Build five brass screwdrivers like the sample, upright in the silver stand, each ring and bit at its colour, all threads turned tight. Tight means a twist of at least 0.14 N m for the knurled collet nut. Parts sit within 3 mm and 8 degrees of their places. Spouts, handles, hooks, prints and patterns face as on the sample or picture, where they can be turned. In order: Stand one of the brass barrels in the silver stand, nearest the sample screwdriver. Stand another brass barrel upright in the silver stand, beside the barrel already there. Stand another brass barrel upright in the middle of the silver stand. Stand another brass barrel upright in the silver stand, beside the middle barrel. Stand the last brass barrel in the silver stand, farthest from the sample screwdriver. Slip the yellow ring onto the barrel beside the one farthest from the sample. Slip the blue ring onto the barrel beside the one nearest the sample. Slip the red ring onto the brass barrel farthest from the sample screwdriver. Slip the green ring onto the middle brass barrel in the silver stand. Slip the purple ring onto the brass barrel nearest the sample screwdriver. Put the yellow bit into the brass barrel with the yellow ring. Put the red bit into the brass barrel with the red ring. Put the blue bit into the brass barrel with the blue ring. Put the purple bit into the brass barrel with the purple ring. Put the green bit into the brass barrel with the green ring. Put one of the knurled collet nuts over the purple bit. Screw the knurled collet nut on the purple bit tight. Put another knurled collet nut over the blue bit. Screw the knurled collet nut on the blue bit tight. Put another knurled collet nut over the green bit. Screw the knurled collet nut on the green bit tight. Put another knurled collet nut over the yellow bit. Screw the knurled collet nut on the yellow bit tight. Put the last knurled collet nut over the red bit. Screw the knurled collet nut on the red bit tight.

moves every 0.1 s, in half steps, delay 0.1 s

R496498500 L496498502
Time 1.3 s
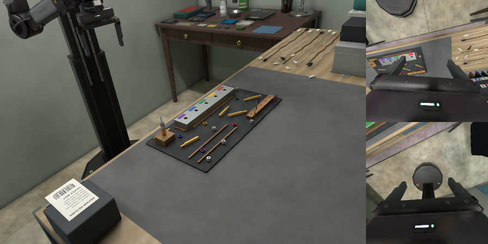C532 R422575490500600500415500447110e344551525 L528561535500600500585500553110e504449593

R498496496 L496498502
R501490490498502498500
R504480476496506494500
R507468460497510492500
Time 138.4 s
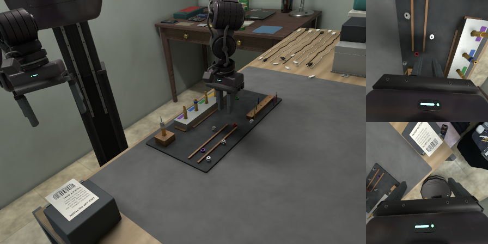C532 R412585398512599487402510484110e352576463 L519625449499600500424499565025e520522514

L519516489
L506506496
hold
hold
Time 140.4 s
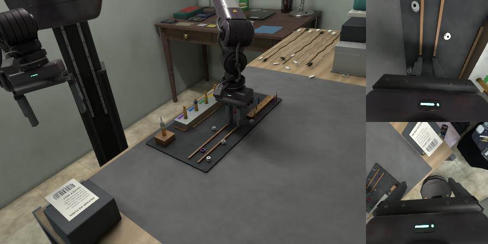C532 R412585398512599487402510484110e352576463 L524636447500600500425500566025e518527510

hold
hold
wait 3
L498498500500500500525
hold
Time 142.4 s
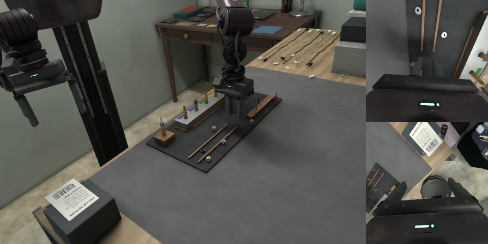C532 R412585398512599487402510484110e352576463 L524627447500600499425500566025e519523513

hold
hold
hold
L497500512
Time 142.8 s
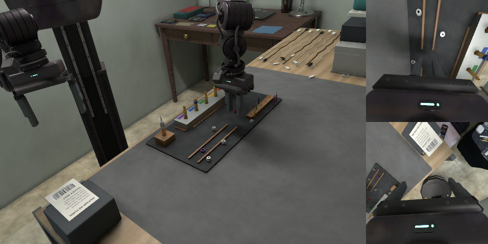C532 R412585398512599487402510484110e352576463 L524624447500600500425500566025e520522513

L498502524
L501510542
L503520554
L501520544
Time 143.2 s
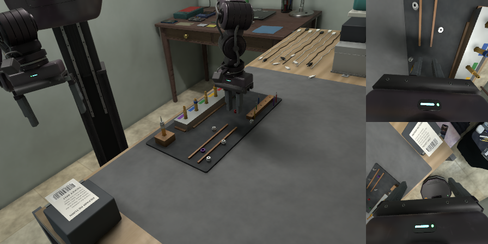C532 R412585398512599487402510484110e352576463 L525626452500600500425500566025e520520517

L500516528
L497508514
hold
L498498500
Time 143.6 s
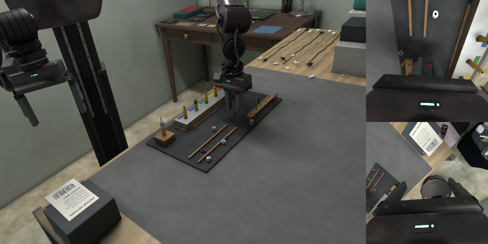C532 R412585398512599487402510484110e352576463 L525629458500600500425500566025e520519521

hold
hold
L499494508
L503492514
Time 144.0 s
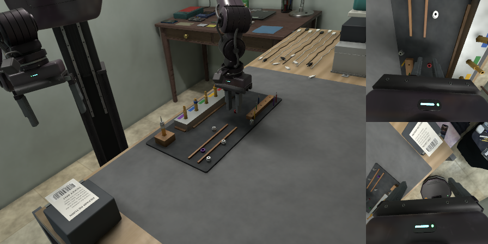C532 R412585398512599487402510484110e352576463 L525629458500600500425500566025e520519521

L507494522
L508498529502498498500
L506502526
L505502516500500500500
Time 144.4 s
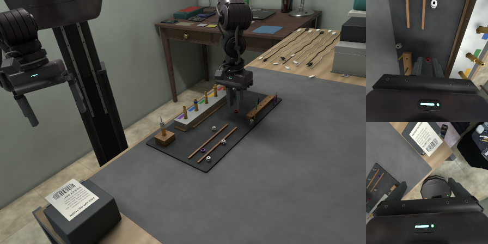C532 R412585398512599487402510484110e352576463 L527629463501600500424500565025e520517523

L501500508
hold
hold
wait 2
L498504502
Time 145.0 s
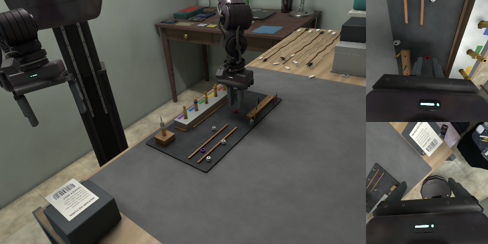C532 R412585398512599487402510484110e352576463 L528629465500600500424500565025e520516524

L496512502
L496520502
L498522502
L498518502
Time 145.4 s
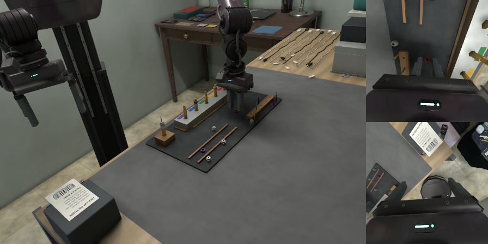C532 R412585398512599487402510484110e352576463 L528633465500600500424500565025e520517524

L498512502
hold
L496500502
L498498502500500500475
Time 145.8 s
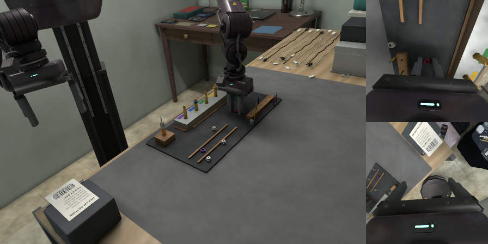C532 R412585398512599487402510484110e352576463 L528635465500600500424500565025e520519523

hold
L498498500
hold
hold
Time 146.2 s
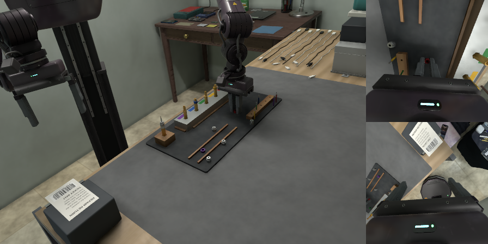C532 R412585398512599487402510484110e352576463 L528635465500600500424500565012e520519523

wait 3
L496492502498500502500
L496482504494500504500
L495470516487500509500
L494458530481500517500
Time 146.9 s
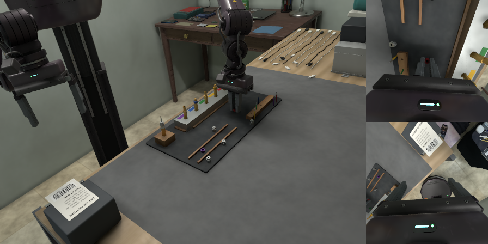C532 R412585398512599487402510484110e352576463 L527633465498600497424500566012e520517524

L493444548477500521500
L492438564475500522500
L491436574475500522500
L491438578475500522500
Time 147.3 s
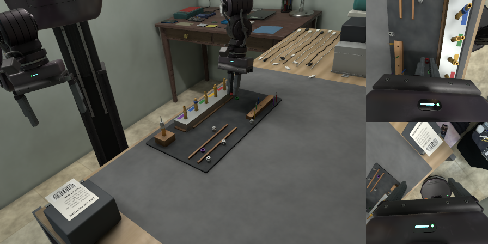C532 R412585398512599487402510484110e352576463 L526621477482596480424500565012e518501537

L491448580475500522500e471438542
L493460576473500522500e476462533
L494482562473500522500e489490517
L493504550477500521500
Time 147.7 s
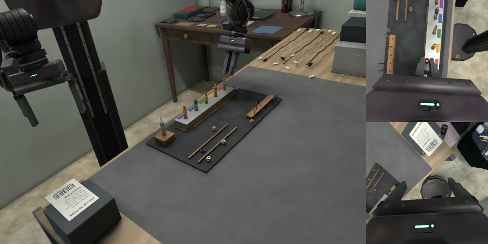C532 R412585398512599487402510484110e352576463 L525611494467586461424500565012e512486547

L494514528483500515500
L495514514487500509500
L496508506494500506500
L496502502
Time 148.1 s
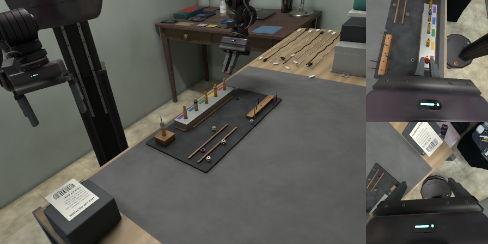C532 R412585398512599487402510484110e352576463 L524614499458577452425500566012e513490547

hold
hold
hold
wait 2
L496500500
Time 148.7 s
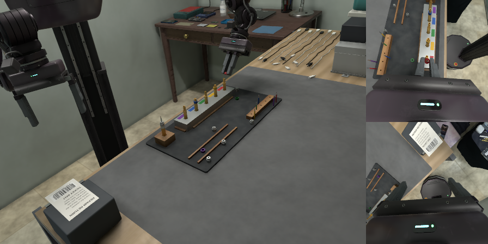C532 R412585398512599487402510484110e352576463 L524614499458577451424500565012e513491547

L494502498
L492504495
L490504493
L490504493
